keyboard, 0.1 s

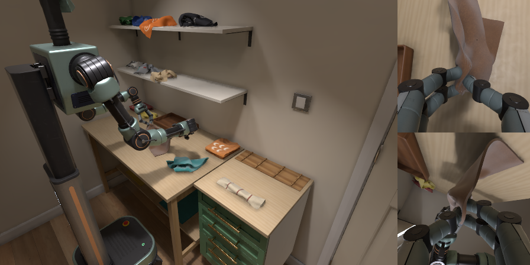R -201 652 1210, -61 50 62, -47 41 -79, 0, tips 0 -6 146, 12 7 148, -12 5 147. L -363 659 1366, 43 87 -24, -71 16 -68, 0, tips 0 7 143, 12 -9 144, -12 -9 145. Base. Camera 816, -1 48 88, 100 3 0

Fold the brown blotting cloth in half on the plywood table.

R> d6 f7 w6 L> d6 f7 w5 k1 j1
